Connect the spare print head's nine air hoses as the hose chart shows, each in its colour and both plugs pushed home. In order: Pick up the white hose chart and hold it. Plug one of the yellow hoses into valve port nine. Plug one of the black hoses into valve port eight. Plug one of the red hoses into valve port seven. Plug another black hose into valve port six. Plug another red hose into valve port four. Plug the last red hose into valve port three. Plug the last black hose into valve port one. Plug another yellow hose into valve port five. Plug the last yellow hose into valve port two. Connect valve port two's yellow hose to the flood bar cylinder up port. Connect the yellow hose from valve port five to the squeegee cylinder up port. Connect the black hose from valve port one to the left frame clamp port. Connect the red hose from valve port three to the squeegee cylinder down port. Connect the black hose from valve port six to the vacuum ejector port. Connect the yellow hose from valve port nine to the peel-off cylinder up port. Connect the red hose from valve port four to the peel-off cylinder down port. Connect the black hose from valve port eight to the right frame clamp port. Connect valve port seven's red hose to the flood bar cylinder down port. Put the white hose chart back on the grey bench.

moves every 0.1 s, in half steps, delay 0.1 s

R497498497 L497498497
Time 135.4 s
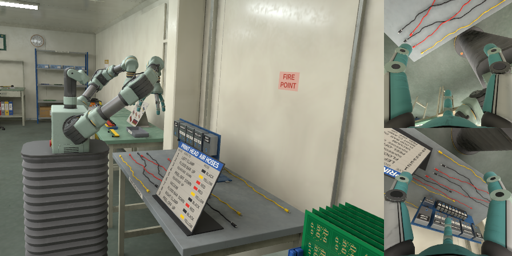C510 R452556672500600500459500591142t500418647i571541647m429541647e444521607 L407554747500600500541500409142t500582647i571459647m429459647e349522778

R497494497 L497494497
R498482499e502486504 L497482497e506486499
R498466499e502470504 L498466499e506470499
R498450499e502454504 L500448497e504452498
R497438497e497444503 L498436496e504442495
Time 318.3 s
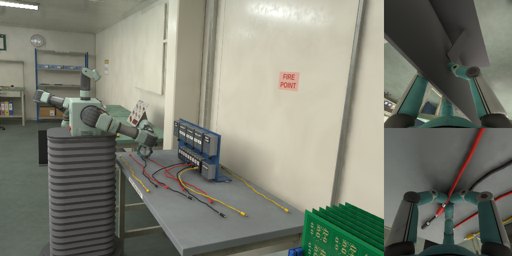C510 R422661807499600502419500441009t500490632i510507631m488510628e439610737 L245650897488597522542525413000t500507646i505494646m496494645e228563824

R506442487m496500502
R507440485t500504498i494496497
R506456487m498499501
R503476493
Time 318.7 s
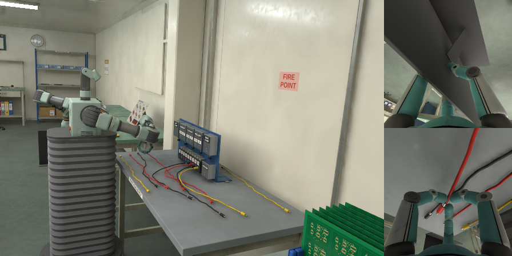C510 R423652806499600502419501441010t500490633i510507632m486510629e441603737 L245650897488597522543525413000t500507646i505494646m496494645e228563824

hold
hold
Rt500505497
hold
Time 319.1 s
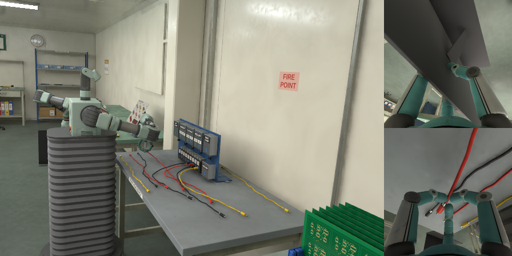C510 R424650805499600502419500441010t500490633i510507633m486510630e442601736 L245650897488597522543525413000t500507646i505494646m496494645e228563824

R503492493500504500500
R511486485502512501500i494495496
R520476476502522501500
R526468468502532501500
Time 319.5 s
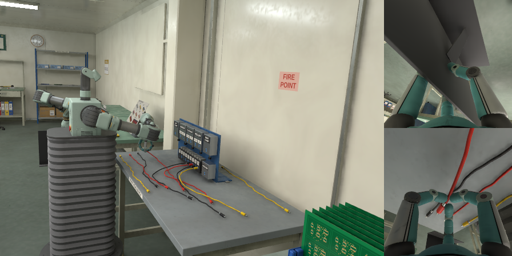C510 R425649804499600502417500444010t500490633i510507633m486510630e443600736 L245650897488597522542525413000t500507646i505494646m496494645e228563824

R532460462502538501500
R536456459504544502500
R537458457504546502500
R539462456504546502500e517466457
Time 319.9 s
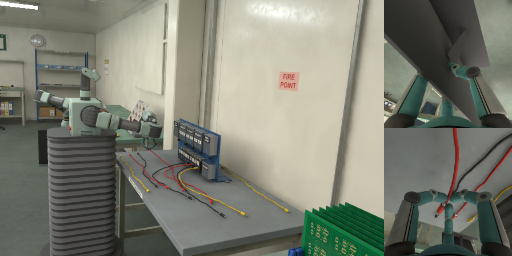C510 R430643799499600504407501465010t500490633i510506633m486510630e447594729 L245650897488597522543525413000t500507646i505494646m496494645e228563824

R539466456502546501500e514470458
R539472456502546501500
R539476458502546501500
R538480456503546499500
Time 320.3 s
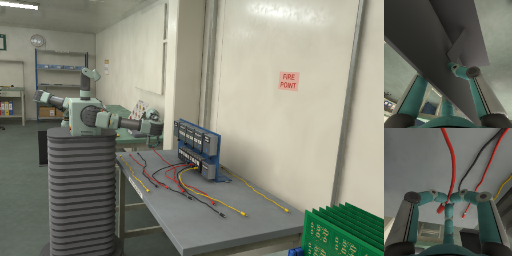C510 R438637791500600506400500495010t500490633i510506633m486510630e450587718 L245650897488597522543525413000t500507646i505494646m496494645e228563824

R538484456503546499500
R538488456503548499500
R539494458503548499500
R539496458503546499500
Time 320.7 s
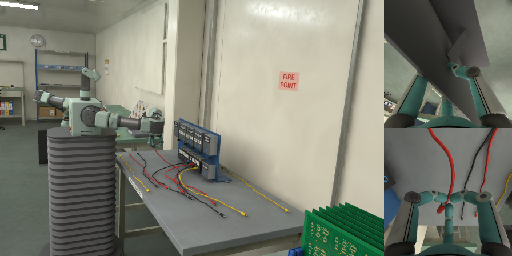C510 R444635785502600507402501520010t500490633i510506633m486510630e451584712 L245650897488597522543525413000t500507646i505494646m496494645e228563824

R539498458503546499500
R538500456503546499500
R538502456503546499500
R538504456503546499500e499502458
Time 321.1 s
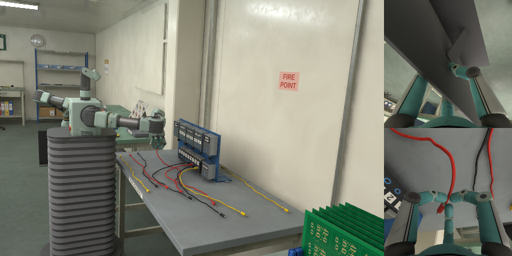C510 R450635778505600508411501546010t500490633i510506633m486510630e452582704 L245650897488597522543525413000t500507646i505494646m496494645e228563824

R539506456503546499500
R537508457503546497500
R539512458503546497500
R537514457503546497500
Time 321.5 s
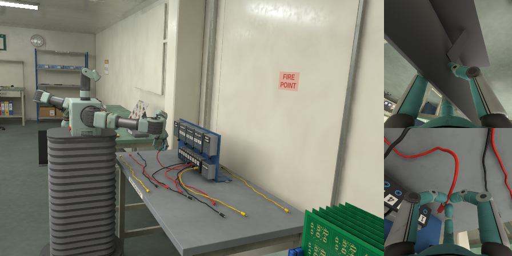C510 R457637771508599508427501568010t500490633i510506633m486510630e452583697 L245650897488597522543525413000t500507646i505494646m496494645e228563824

R539518458501546498500
R543520458501546498500
R549526465501544498500
R554532472502540496500
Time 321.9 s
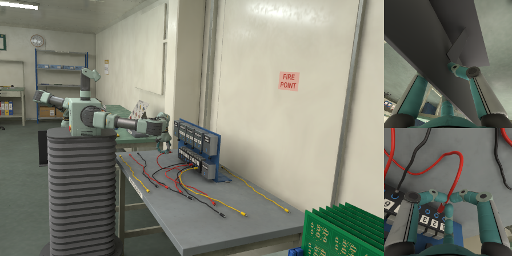C510 R464640765511599506449501586010t500490633i510506633m486510630e451583691 L245650897488597522543525413000t500507646i505494646m496494645e228563824

R557538486502532496500
R561542501501520498500
R558542513m499498500
R552538517
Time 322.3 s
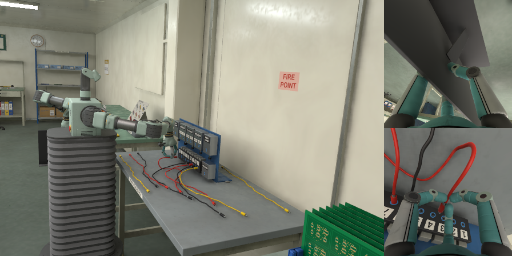C510 R474647763513599504465501594010t500489634i510506633m486510630e451586691 L245650897488597522543525413000t500507646i505494646m496494645e228563824

R538530513t500506496i493495496m500498500
R522516505501500498500i494496497
hold
hold
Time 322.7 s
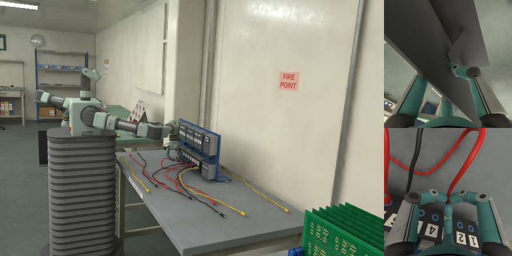C510 R481652766513599504465501594008t500490633i509506632m486508630e451591696 L245650897488597522543525413000t500507646i505494646m496494645e228563824

hold
Rt500506496i493495496m501500500
R497498497m501499500
R490494498502494501500
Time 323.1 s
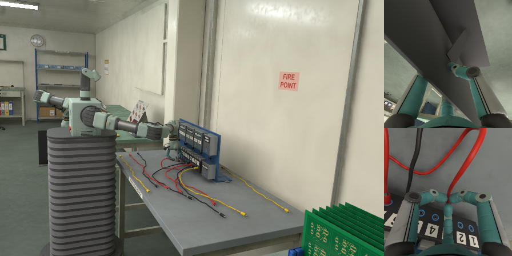C510 R481652766513599504465501594008t500490634i509506632m486508630e451591696 L245650897488597522543525413000t500507646i505494646m496494645e228563824

R478490499502486501500t500507496m501499500
R463482499502476501500t500507495i492495495m501499499
R451476502500466500500i492494495m502499499
R443474505499460502500t500507495i491494495
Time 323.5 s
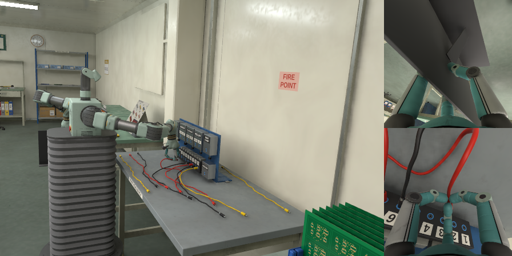C510 R477651766512599506457500590006t500491634i508506632m488507629e450590695 L245650897488597522543525413000t500507646i505494646m496494645e228563824

R441476509499458502500
R442482516501458503500
R446486526501456503500t500508495i490493494m501499500
R450492539501456503500t500508494m502499499
